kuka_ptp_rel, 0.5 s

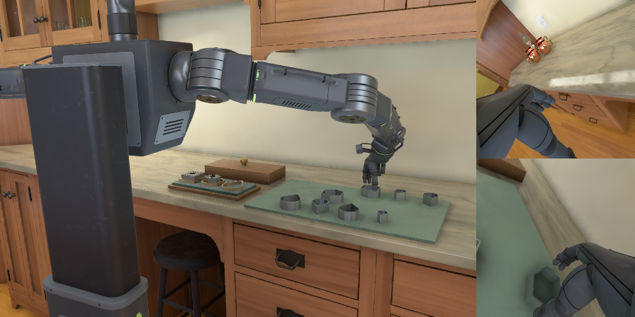R joints 68 65 -91 60 121 -37 -46, 565 -481 47, 0 0 -100, 92 39 0, 67, tips 13 0 104, 20 79 105, 6 79 105, -9 34 55, -18 33 50. L joints 90 130 -94 132 58 -64 55, 269 540 201, 0 0 -100, -71 -70 0, 81, tips 13 10 103, 18 -89 104, 3 -90 105, -11 -90 102, -24 -88 86. Torso joints 844. Base. Camera -660 -617 403, 88 42 -22, 43 -90 -3

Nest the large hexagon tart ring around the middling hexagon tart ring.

R: PTP_REL {A1 -1.42, A2 -0.87, A3 0.75, A4 -1.28, A5 0.78, A6 0.43, A7 -1.26}
R: GRIP(35.2)
R: SET_thumb({thumb_x 0.5, thumb_y 16.9, thumb_z -0.4})
R: SET_index({index_x -0.4, index_y -11.8, index_z 0.1})
R: SET_middle({middle_x 0.0, middle_y -11.1, middle_z 0.0})
R: SET_ring({ring_x 0.0, ring_y 0.0, ring_z -1.0})
